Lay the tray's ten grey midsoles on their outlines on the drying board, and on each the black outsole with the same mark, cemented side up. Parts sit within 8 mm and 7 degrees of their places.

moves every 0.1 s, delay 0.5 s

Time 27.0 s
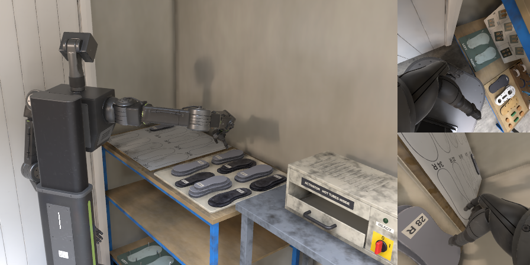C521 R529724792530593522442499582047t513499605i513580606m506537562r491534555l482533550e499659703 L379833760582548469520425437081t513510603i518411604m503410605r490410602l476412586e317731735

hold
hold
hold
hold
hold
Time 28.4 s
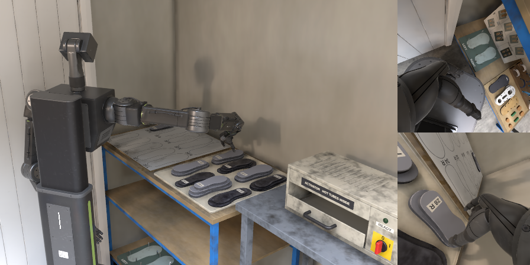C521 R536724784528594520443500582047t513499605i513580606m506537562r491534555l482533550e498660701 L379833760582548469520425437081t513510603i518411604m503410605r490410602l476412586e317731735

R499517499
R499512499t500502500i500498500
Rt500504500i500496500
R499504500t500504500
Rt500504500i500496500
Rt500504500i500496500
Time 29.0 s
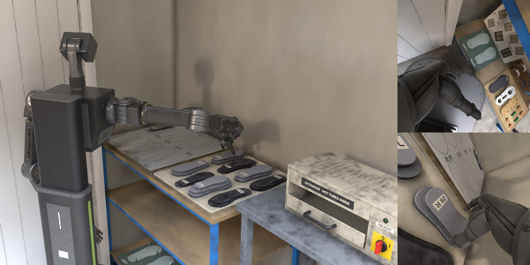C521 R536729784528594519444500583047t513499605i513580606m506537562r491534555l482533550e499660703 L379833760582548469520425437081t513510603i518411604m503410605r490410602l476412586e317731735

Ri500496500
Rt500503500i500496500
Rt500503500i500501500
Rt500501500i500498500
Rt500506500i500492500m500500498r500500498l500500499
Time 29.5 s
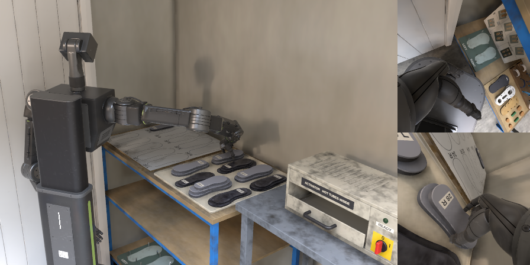C521 R536733784528594519444500583040t513503605i513575606m506537562r491534555l482533550e499660704 L379833760582548469520425437081t513510603i518411604m503410605r490410602l476412586e317731735

Rt500511499i500486499m500500497l501500498
Rt501512499i501487499r500500497
Rt500514499i501486499m500500497l501500498
R498498499t500515499i501486499r500500498l500500498
R498496499i501485499m500500497r500500498l500500498
R499492500r500500498l500500498
R499487500
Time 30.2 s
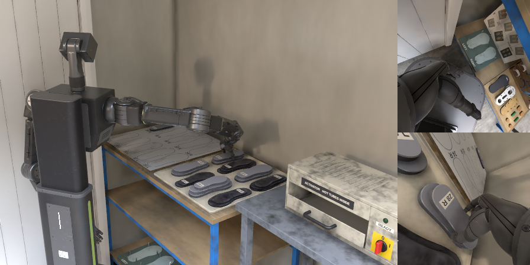C521 R536733784528594519444500583034t513507605i512570605m506537560r491534554l482533549e499660704 L379833760582548469520425437081t513510603i518411604m503410605r490410602l476412586e317731735

R496480503t501514498i501487498m500500498r500500498l500501498
R491474509
R482475519
R471482533m500501498r500501498l500501499
R461490544500499500500
R455495551
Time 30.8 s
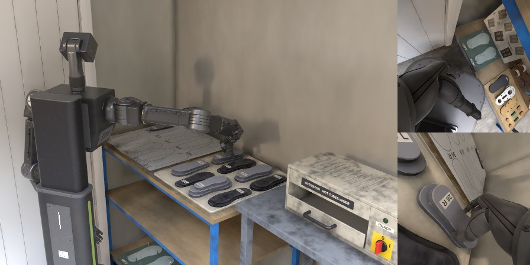C521 R536732784528594519444500583031t513509605i513568606m506537556r492534550l482533545e499660703 L379833760582548469520425437081t513510603i518411604m503410605r490410602l476412586e317731735

R452497554e506495535 Le500500499
R451498555500498500500
R451498555
R451498554
R451498555501499500500
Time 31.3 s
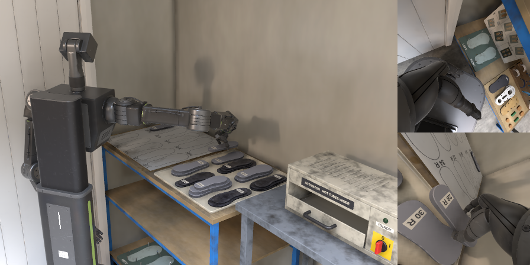C521 R529724793529594519444500583029t513510604i513567605m506538553r492535548l482535543e499659704 L379833760582548469520425437081t513510603i518411604m503410605r490410602l476412586e317731735

R451498555501499500500e496491553
R451499555501498500500e492490556
R451499554t500515498i501485498r500501499
R453499551
R458498546501499500500
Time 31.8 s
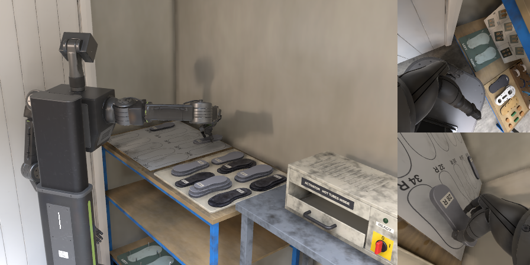C521 R512724813528594519443501582029t513511604i513567605m506538553r492535548l482535543e501657721 L379833760582548469520425437081t513510603i518411604m503410605r490410602l476412586e317731734

R465499538
R473499528
R482499519
hold
hold
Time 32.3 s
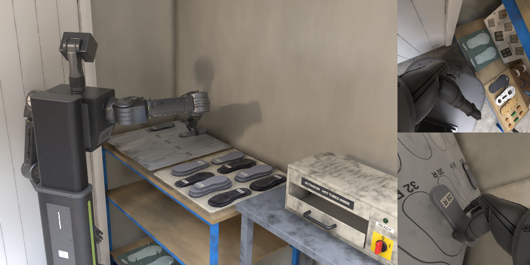C521 R491724837528594520441500581028t513512604i513566605m506538553r492535547l482535543e498654743 L379833760582548469520425437081t513510603i518411604m503410605r490410602l476412586e317731734

hold
hold
R493500506e495497509
R488501513
R481503523
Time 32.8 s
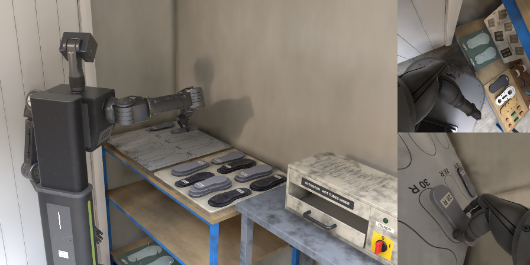C521 R481724849527594520441500581027t512512604i513566605m506538553r492536547l482535543e494653755 L379833760582548469520425437081t513510603i518411604m503410605r490410602l476412586e317731734

R476504529
R470506535
R468507538
R468508538
R472510534
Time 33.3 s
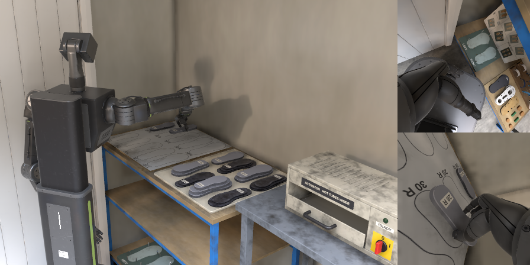C521 R479724852527594520441500581027t512512604i513565605m506538553r492536547l482535543e493653757 L379833760582548469520425437081t513510603i518411604m503410605r490410602l476412586e317731734

R480513523e477511525
R488515513e484510516
R495515505
R498514501t501511499i501490499
R499510500t500504500i500497500
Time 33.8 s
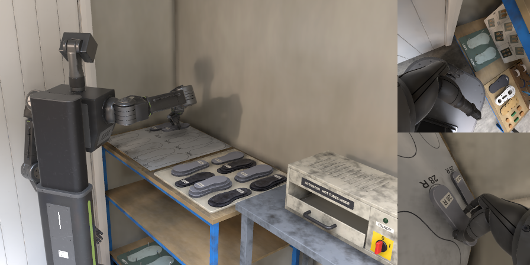C521 R468727866527594520441500581027t512512604i513565605m506538553r492536547l482535543e484656771 L379833760582548469520425437081t513510603i518411604m503410605r490410602l476412586e317731734

R499507499t500499500i500501500
Rt500499500i500501500
Rt500498500i500501500
Rt500498500i500501500
Rt500495500i500505500m500500501r500500501l500500501
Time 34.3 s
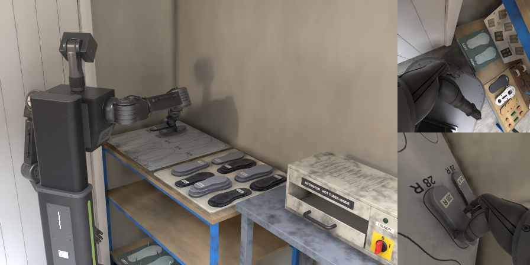C521 R464733871527594520441500581027t512512604i513566605m506538553r492536547l482535543e477660777 L379833760582548469520425437081t513510603i518411604m503410605r490410602l476412586e317731734

Rt500489500i500512500m500499505r500498503l500499503
Rt500491500i500509500m500498506r500499505
Rt500496500m500499506r500499503l501499504
Rm500500505l501499503
Rr500500502l501499503
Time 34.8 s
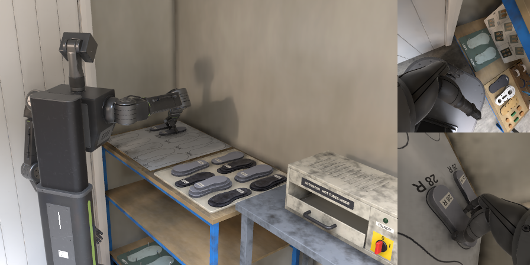C521 R464735871527594520441500581032t512508604i513569606m506538553r492536547l482535543e477662778 L379833760582548469520425437081t513510603i518411604m503410605r490410602l476412586e317731734

hold
hold
Rr500500502l500500501
hold
Rr500500502
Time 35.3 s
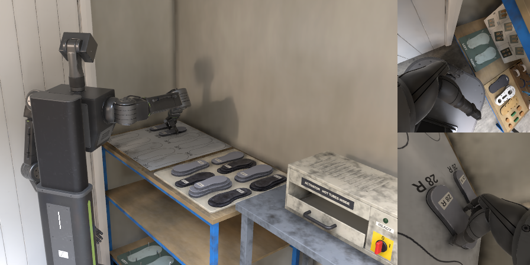C521 R464735871527594520441500581045t512500604i513579606m506536561r492534551l482533548e477662778 L379833760582548469520425437081t513510603i518411604m503410605r490410602l476412586e317731734

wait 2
R499496498
R499491498
R500486499
R500483499t500501500i500499500
R500479498t500504500i500497500
R500476494t500501500i500499500
R504477482t500504500i500497500
R508482466499500501500t500499500i500501500
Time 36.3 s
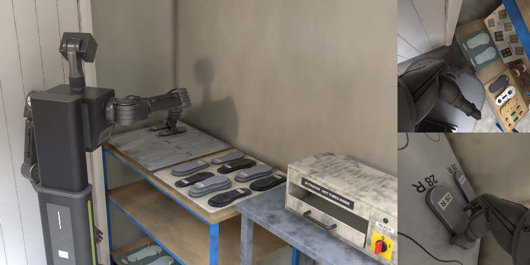C521 R464734871527594520441500581045t512500605i513579606m506536562r492534555l482533550e477661777 L379833760582548469520425437081t513510603i518411604m503410605r490410602l476412586e317731734

R514489450
R517494439498500502500
R519497433
R519498431498500502500
R519498430498500502500
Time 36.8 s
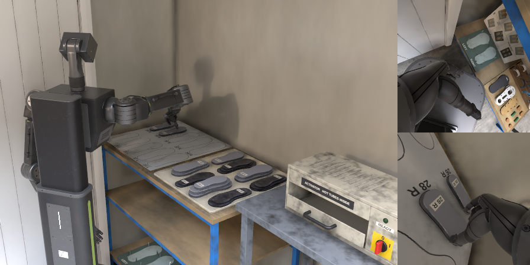C521 R465727870528594521441500581042t512502605i513577606m506536562r492534555l482533550e480656775 L379833760582548469520425437081t513510603i518411604m503410605r490410602l476412586e317731734

R519499429498500502500e526510428
R519499429497500502500e521514425
R519499429497500502500e514514425
R520498430
R519498430498499502500
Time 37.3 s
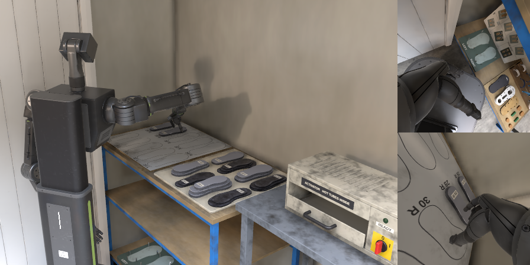C521 R472723847526594520441500581043t512502605i513578606m506536562r492534555l482533550e493650755 L379833760582548469520425437081t513510603i518411604m503410605r490410602l476412586e317731734

R519499430498499502500
R519499430498499502500
R520498430498500502500
R520498430498500502500
R519498430498500502500e469521429
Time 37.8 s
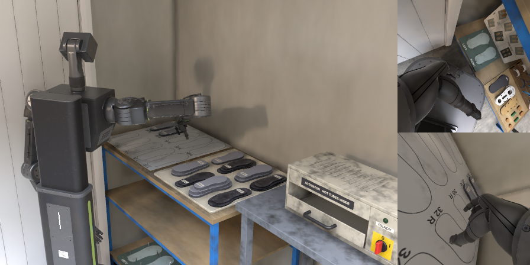C521 R480722819524595518441500581043t512502605i513578606m506536562r492534555l482533550e501655726 L379833760582548469520425437081t513510603i518411604m503410605r490410602l476412586e317731734

R519499430498499502500e464521433
R519499430498499502500e461520441
R520499430497499502500e459517446
R520499430497500502500e458513452
R520499430498500502500e457511457
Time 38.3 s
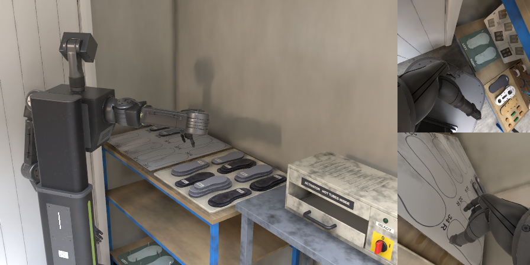C521 R488722791522596516441500581043t512502605i513578606m506536562r492534555l482533550e497662695 L379833760582548469520425437081t513510603i518411604m503410605r490410602l476412586e317731734

R520498430498500502500e459509464
R520498430498500502500e462503469
R520498430498500502500e468490474
R520499430498500502500e473476477
R520499430498500502500e479463481
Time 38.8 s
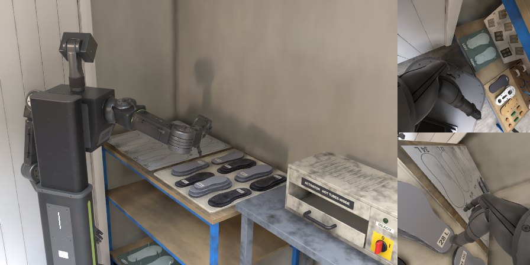C521 R496721764519597515440500580043t512502605i513578606m506536562r492534555l482533550e481669671 L379833760582548469520425437081t513510603i518411604m503410605r490410602l476412586e317731734

R520498432498500502500e486458487
R519497437e490459493
R517497445498500501500e494464496
R514498457e499471500
R510498469498500500500e500481501
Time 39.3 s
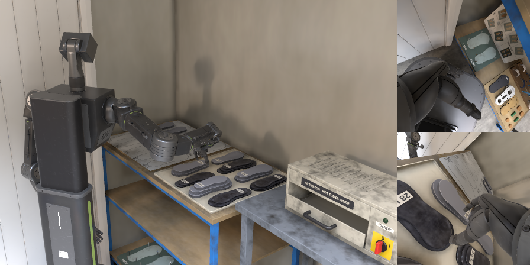C521 R504721736516598513440499580043t512502605i513578606m506536562r492534555l482533550e466669658 L379833759582548469520425437081t513510603i518411604m503410605r490410602l476412586e317731735

R506499482e501490501
hold
hold
hold
hold
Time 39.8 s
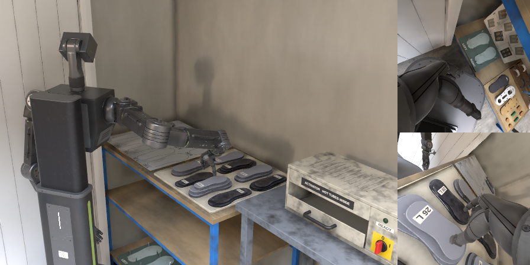C521 R511721712514598512440499580043t512502605i513578606m506536562r492534555l482533550e462654654 L379833759582548469520425437081t513510603i518411604m503410605r490410602l476412586e317731734

hold
hold
R499499502
R499499503
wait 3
R498509501
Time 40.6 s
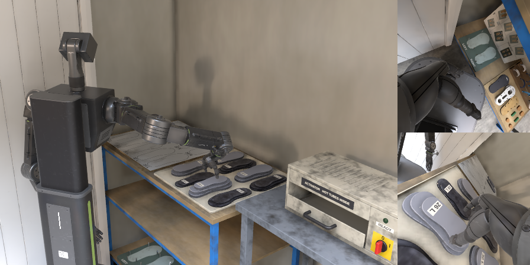C521 R513720707514598511440500580043t512502605i513578606m506536562r492534555l482533550e462652655 L379833759582548469520425437081t513510603i518411604m503410605r490410602l476412586e317731735

R497518502
R497524502500501500500
R498522502
R498517501
R499512501t500502500i500499500
R499508500t500504500i500496500
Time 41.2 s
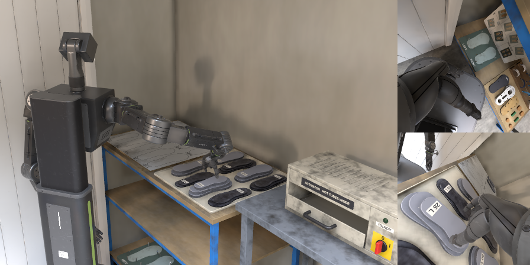C521 R513721708514598510440500580043t512502605i513578606m506536562r492534555l482533550e462652655 L379833759582548469520425437081t513510603i518411604m503410605r490410602l476412586e317731735

Rt500504500
R499502501t500504500i500497500
Rt500503500i500497500
Rt500503500i500496500
Rt500504500
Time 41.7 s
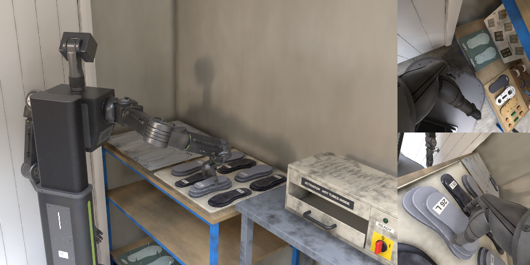C521 R512729708514598511441500581043t512502605i513577606m506536562r492534555l482533550e463655655 L379833759582548469520425437081t513510603i518411604m503410605r490410602l476412586e317731735

Ri500496500
Rt500504500i500496500
Rt501500500i500501500
Rt501505500i501496500
Rt501511499i501491499m500500498r500500498l500500498
Rt501515499i501487499m500500497
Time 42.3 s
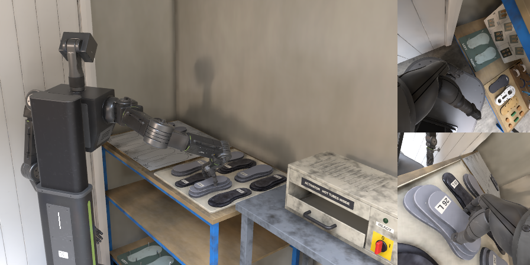C521 R512730708514598510441500581034t512507605i513571606m506536562r492534555l482533550e463656655 L379833759582548469520425437081t513510603i518411604m503410605r490410602l476412586e317731735

R499499500r500500497l501500498
R499497501t501516498i501486498m500500497l501501498
R499493502r500500498
R498489504m500500497r500500498l500500498
R496487512r500500498l500500498
R491489523
R487493538m500500498r500500498l500500498
R481496551
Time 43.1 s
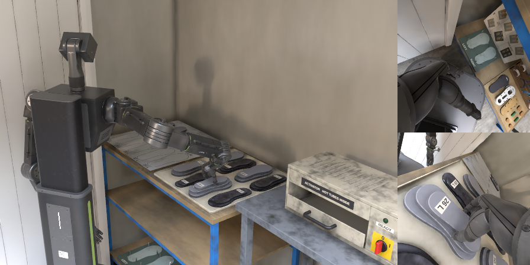C521 R512730708514598510441500581030t513510605i513568606m506537559r492534552l483533548e463656655 L379833759582548469520425437081t513510603i518411604m503410605r490410602l476412586e317731735

R478498561
R475499566m500501498r500501499l500501499
R473499569
R470499570
R468499569r499501499l500501499
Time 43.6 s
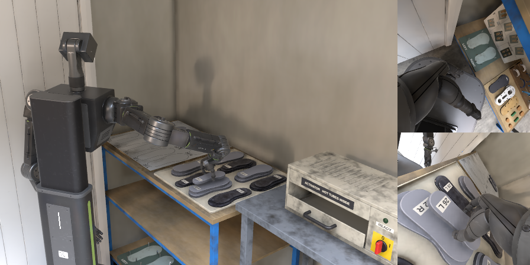C521 R510726714514598510441500581027t513512604i513566605m506537555r492534550l482533545e464654656 L379833759582548469520425437081t513510603i518411604m503410605r490410602l476412586e317731735

R467499569
R465499568
R463499567t501514498i501486498r500501499
R460499565
R458499564
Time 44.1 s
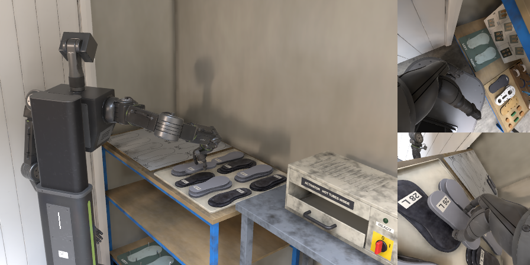C521 R501726739514599509441501581026t513513604i513566605m506538553r492535548l482534543e474652663 L379833759582548469520425437081t513510603i518411604m503410605r490410602l476412586e317731735

R456499562
R453499561
R451499559
R449499557
R447499555
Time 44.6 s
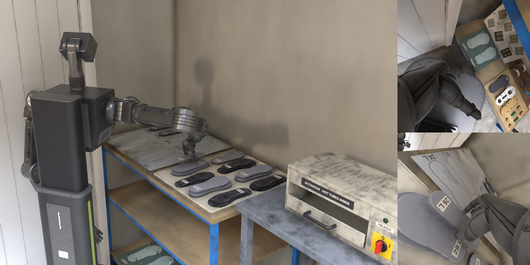C521 R488726766514599509441501581025t513513604i513565605m506538553r492536547l482535542e488651679 L379833760582548469520425437081t513510603i518411604m503410605r490410602l476412586e317731735

R445498553
R443498551
R442498549501500500500e498523573
R441499547
R440499546
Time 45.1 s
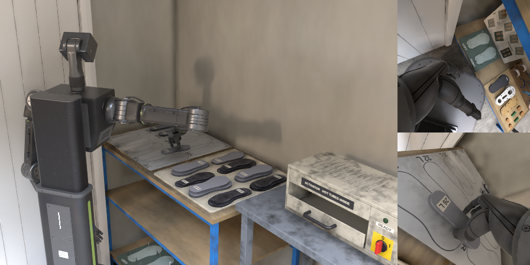C521 R472726788514599509441501580025t513514604i513564605m506538553r492536547l482535542e499659701 L379833760582548469520425437081t513510603i518411604m503410605r490410602l476412586e317731735

R439499545
R438498544
R440498540
R445499535e468512558
R454499528
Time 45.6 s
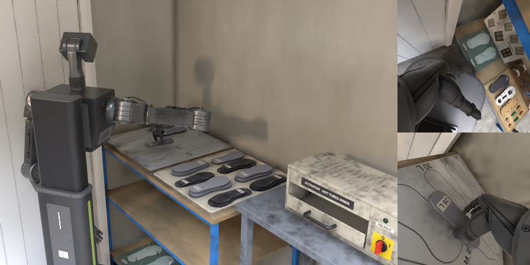C521 R448726810514599509440501580025t513514604i513564605m506538553r492536547l482535542e500669729 L379833760582548469520425437081t513510603i518411604m503410605r490410602l476412586e317731734

R466499522
R478499514
R488499507
hold
hold
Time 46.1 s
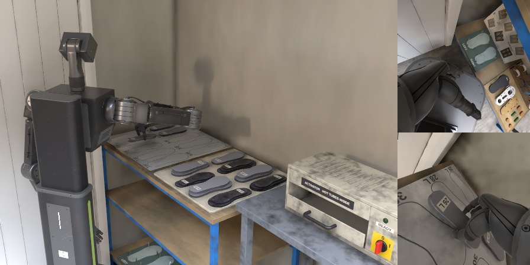C521 R425726827514599509440501580025t513514604i513564605m506538553r492536547l482535542e490677757 L379833760582548469520425437081t513510603i518411604m503410605r490410602l476412586e317731734

hold
hold
hold
hold
R500500498
